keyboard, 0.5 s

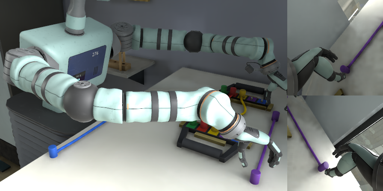R 280 453 569, 20 98 -3, 96 -20 -17, 48, tips 12 9 105, 20 69 105, 6 70 106. L 461 453 880, -1 100 0, -76 0 65, 48, tips 13 -9 104, 20 -69 105, 5 -70 105. Base. Camera 516, 0 43 90, 100 0 0

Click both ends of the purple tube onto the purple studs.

R> f1 L> f1 x1
